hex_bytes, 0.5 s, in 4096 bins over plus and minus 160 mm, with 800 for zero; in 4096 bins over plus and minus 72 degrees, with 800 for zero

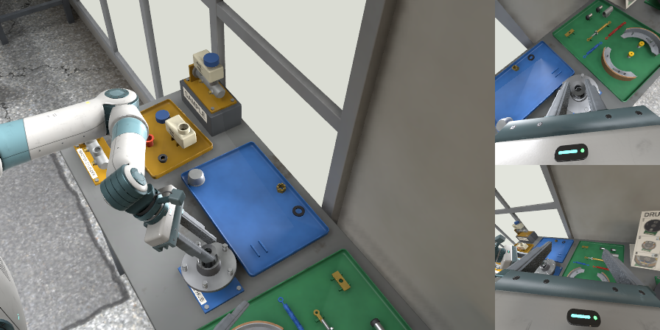R 46 779 289, 47 43 77, 71 35 -62, 128. L -78 975 572, 59 81 -4, -7 0 -100, 38. Camera 1130, 1 77 64, 100 -1 0

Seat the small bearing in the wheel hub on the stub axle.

8008008018008008000007877F8896800800800C8C
